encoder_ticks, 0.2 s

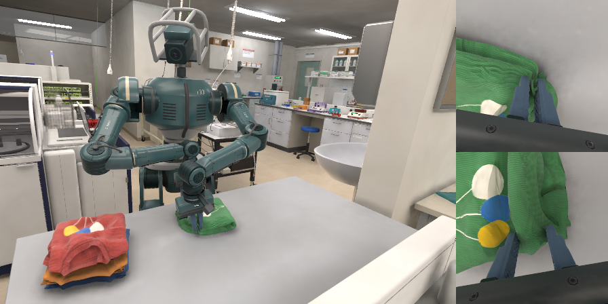R joints 58 19 -91 119 -131 96 95, 308 -13 838, 17 0 -99, 6 -100 1, 38. L joints 73 0 -96 65 -96 90 69, 438 -17 825, -18 16 -97, 3 -99 -17, 9. Torso joints 413. Base. Camera 1150 -210 1292, -89 36 -27, 35 93 6
2711,2264,1009,3404,552,3141,3129,38,2882,2052,950,2792,950,3072,2837,9,413,0,0,2048

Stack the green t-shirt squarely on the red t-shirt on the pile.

2712,2281,1014,3416,556,3136,3125,47,2882,2053,950,2793,950,3070,2837,5,413,0,0,2048
